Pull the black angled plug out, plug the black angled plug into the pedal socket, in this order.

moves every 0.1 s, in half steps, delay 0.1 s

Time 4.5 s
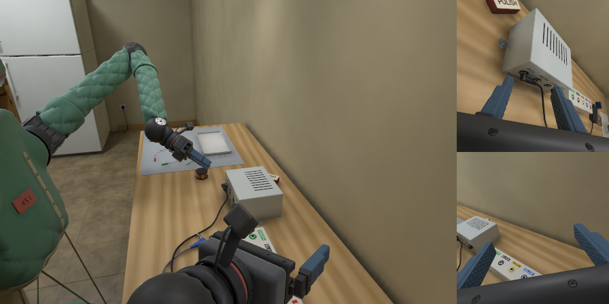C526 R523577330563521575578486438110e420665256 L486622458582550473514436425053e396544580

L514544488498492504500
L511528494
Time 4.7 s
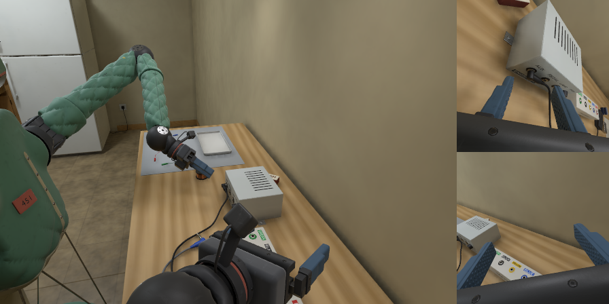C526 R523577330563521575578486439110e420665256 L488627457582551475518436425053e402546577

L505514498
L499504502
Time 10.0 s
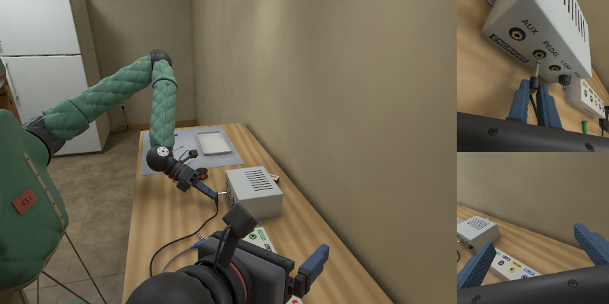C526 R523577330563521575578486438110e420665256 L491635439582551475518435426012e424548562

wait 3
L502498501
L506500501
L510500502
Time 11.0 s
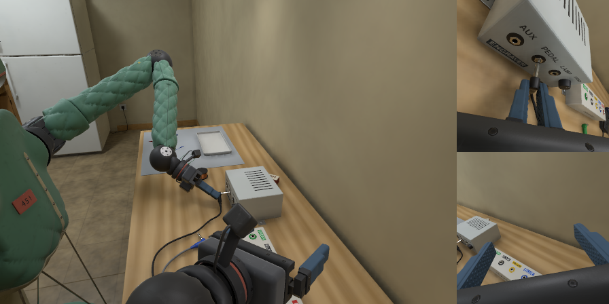C526 R523577330563521575578486439110e420665256 L494635440582551475518435426012e424548562

L525498508
L529498508
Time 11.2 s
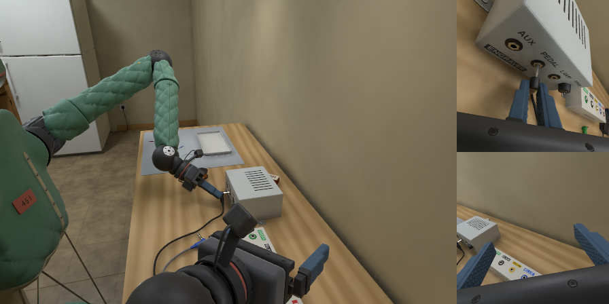C526 R522577330563521575578486439110e420665256 L496635440582551475518435426012e424548562

L527498507
L527498507
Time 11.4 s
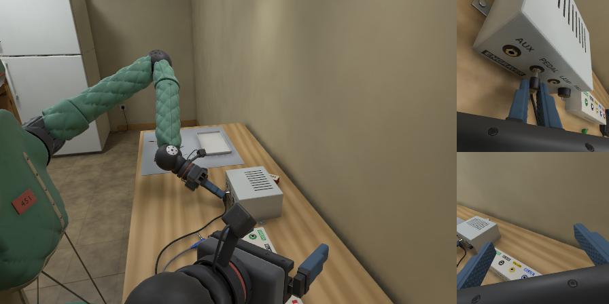C526 R522577330563521575578486439110e420665256 L498635441582552475518436426012e424549562

L519498506
L513498506
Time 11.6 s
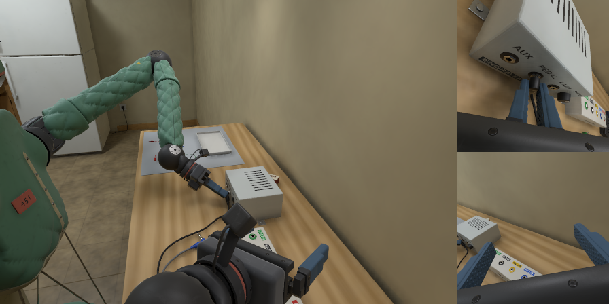C526 R523577330563521575578486439110e420665256 L500635441582552475518435426012e423549562

hold
hold
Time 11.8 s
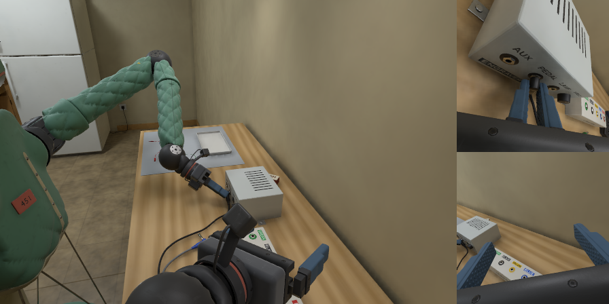C526 R522577330563521575578486439110e420665256 L500635441582552474518435426012e423549562

hold
hold
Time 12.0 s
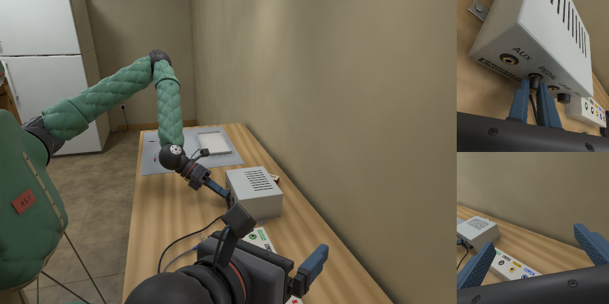C526 R522577330563521575578486438110e420665256 L500635441582552474518435426012e423549562

L504498502e511500490
L496498500e509498489
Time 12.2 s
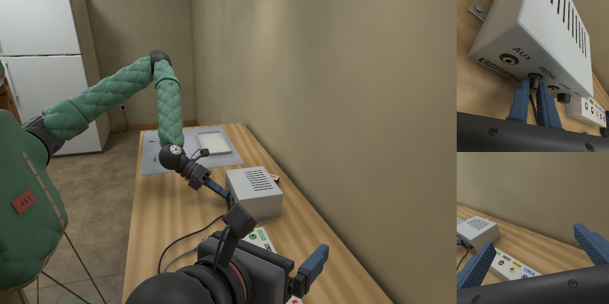C526 R522577330563521575578486438110e420665256 L500635441582552474518435426012e424548562

L494498499
hold
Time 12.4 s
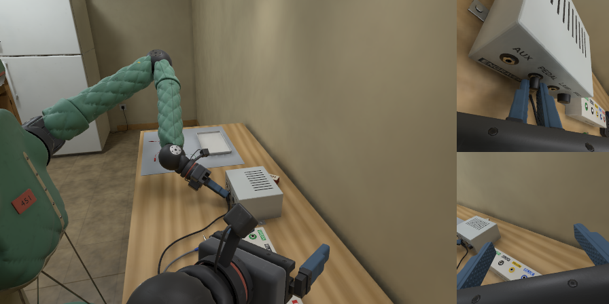C526 R523577330563521575578486439110e420665256 L500635441582551475518435426012e424548562

hold
hold
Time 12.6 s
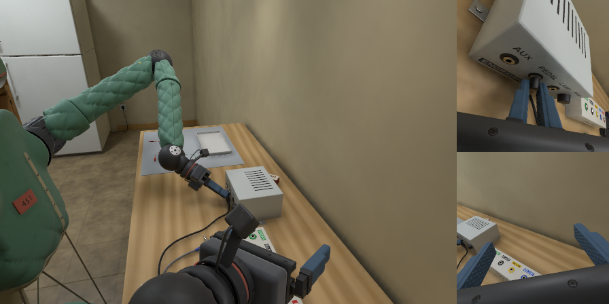C526 R523577330563521575578486439110e420665256 L500635441582551475518435426012e424548562

hold
hold
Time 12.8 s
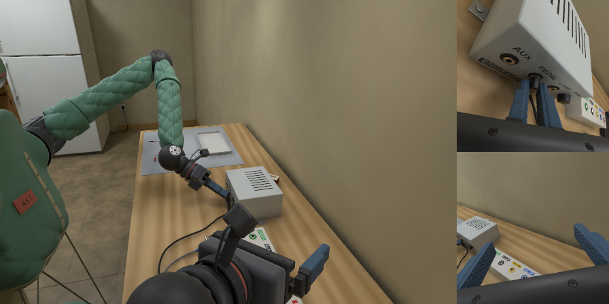C526 R523577330563521575578486438110e420665256 L500635441582551475518435426012e424548562

L497498501500500500510
L497498501500500500513
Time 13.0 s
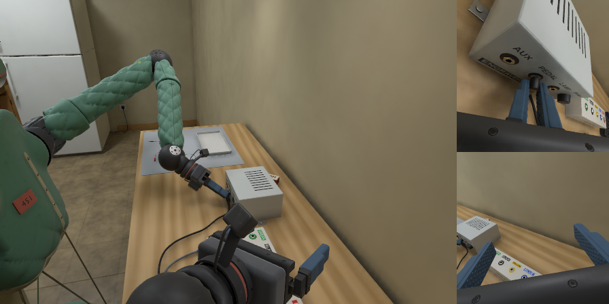C526 R523577330563521575578486439110e420665256 L500635441582551475518435426012e424548562

L490494502
L482486507500502500517
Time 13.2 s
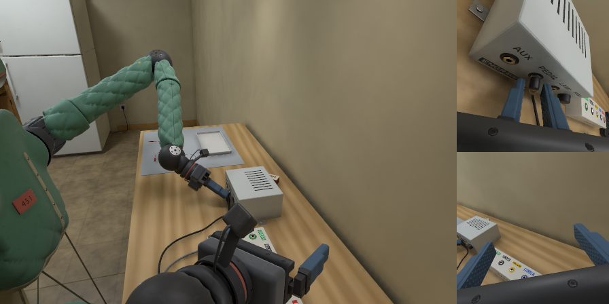C526 R522577330563521575578486439110e420665256 L500635441582551475518435426025e423548562

L468474513
L454464515500500500518
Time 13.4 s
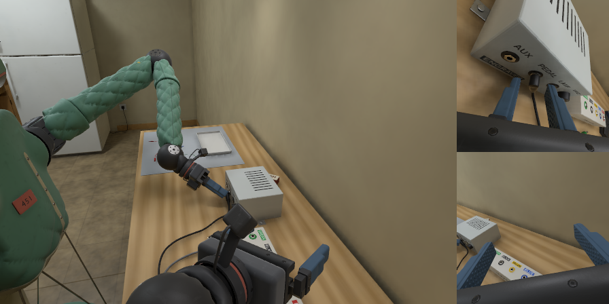C526 R523577330563521575578486439110e420665256 L498634442582551475517435426042e421547564

L442448519
L437436519e447460521
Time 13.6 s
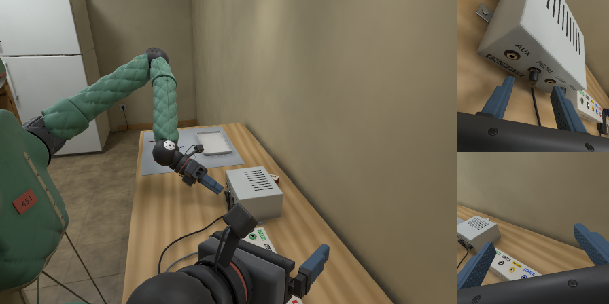C526 R523577330563521575578486439110e420665256 L492630443582551475517436426060e415544567

L440432518e443456521
L447436516e445462517
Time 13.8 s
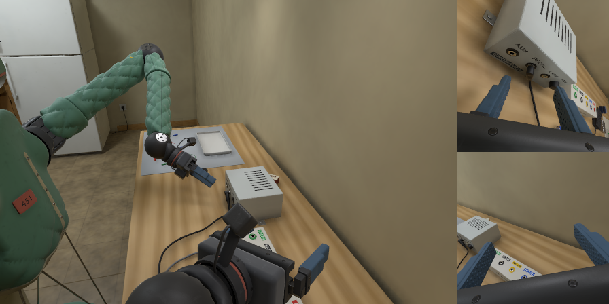C526 R522577330563521575578486439110e420665256 L486623445582551475517435426060e409538569

L462450512
L475464509
